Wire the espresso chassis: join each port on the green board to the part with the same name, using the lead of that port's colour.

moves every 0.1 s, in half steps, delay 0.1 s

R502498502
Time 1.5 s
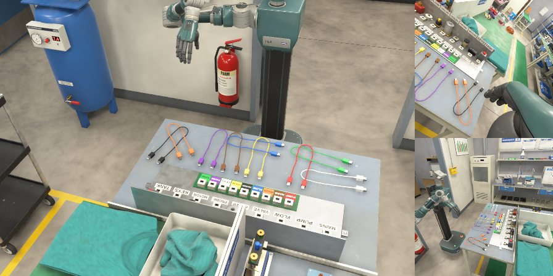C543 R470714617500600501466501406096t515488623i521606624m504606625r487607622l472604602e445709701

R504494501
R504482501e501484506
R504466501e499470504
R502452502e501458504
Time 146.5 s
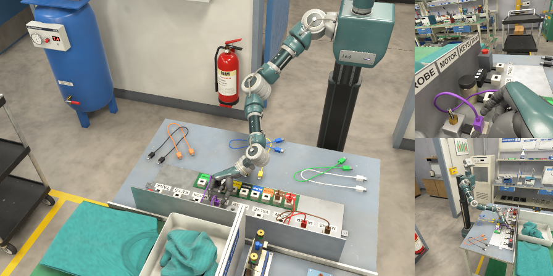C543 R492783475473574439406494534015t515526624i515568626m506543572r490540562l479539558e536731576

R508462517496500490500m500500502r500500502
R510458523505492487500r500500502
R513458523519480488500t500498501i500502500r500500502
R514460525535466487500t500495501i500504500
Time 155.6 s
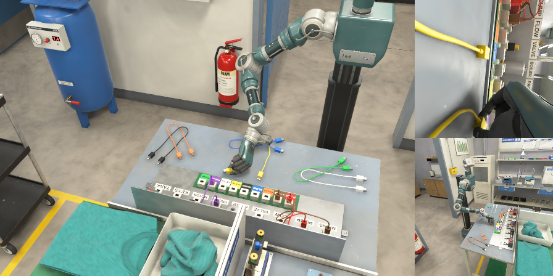C543 R507794520424563485519499402005t515532624i516560625m506545563r490543556l478541551e533738630

R504472502t504524491i504476490m500500501
R510442502501500499500t503525491
R518414505500502494500t502516495i502484494m500501499r500501499
R527396505502506487500
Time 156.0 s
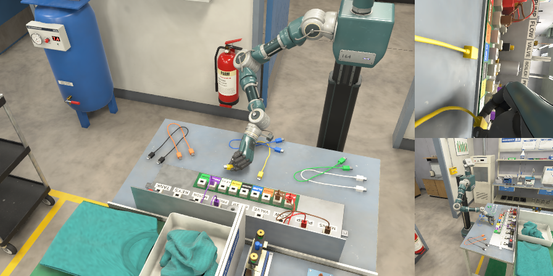C543 R508786521424564486519500402004t515533624i516560625m506545564r490543556l478541551e531735630

R538394509504510478500m500500499
R545396510506512468500t503519494i503481493
R549398512505516461500t503522492i503478491
R553400514503518453500t504525490i504475489
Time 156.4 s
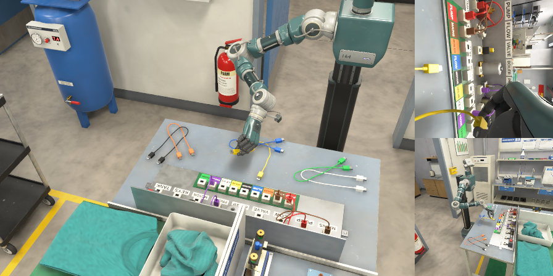C543 R516766523436576492512500401005t515532624i517560625m506545562r490544556l478542551e524725630

R555402515502520449500t504528488i504473487
R555404515502520446500t505531486i506470485
R555404515501520445500
R552402515497522446500t504530487
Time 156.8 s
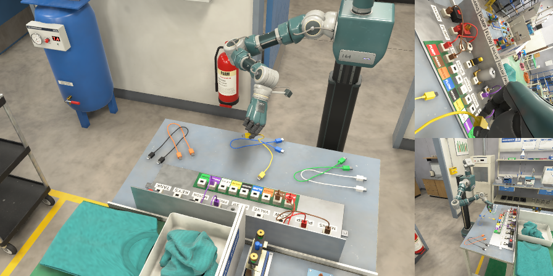C543 R527747526466594501497500400004t515533624i516560625m506545562r490544556l478542551e520718627

R547402516495522447500
R543400515492520447500
R536398513492520447500
R529398511490522444500
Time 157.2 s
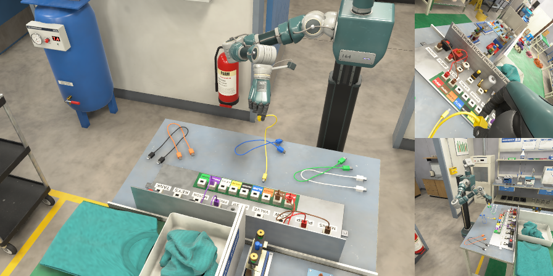C543 R538727529502600499483499402004t515533624i516559625m506545562r490544556l478542551e518714624

R524396511486524440500
R518396511481524438500
R512396510479524438500
R507396510477524440500
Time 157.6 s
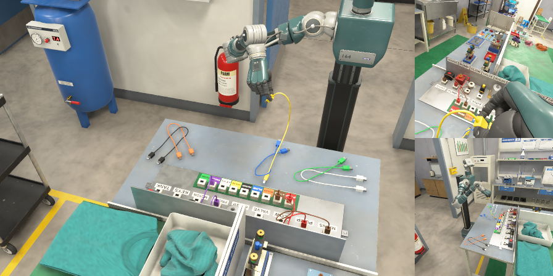C543 R543706530540590485466499406004t515533624i516559625m506545562r490544556l478542551e518714623

R502396509474524442500
R501396507474522448500
R500398506475520455500
R498396504479516465500
